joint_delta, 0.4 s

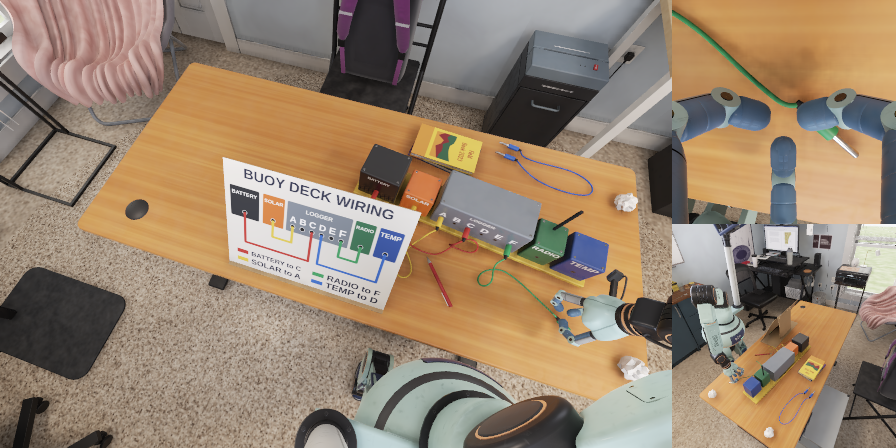R joints 48 51 118 61 21 15, 288 -254 37, 14 21 -97, -52 -82 -25, 21, tips 0 -18 133, 16 9 133, -16 9 133. Torso joints 308. Base. Head 17 66. Camera 26 227 817, 38 12 -92, 30 -96 0

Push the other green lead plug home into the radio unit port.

R492549476576488429499t500501500i500500500m500500500 B500500500
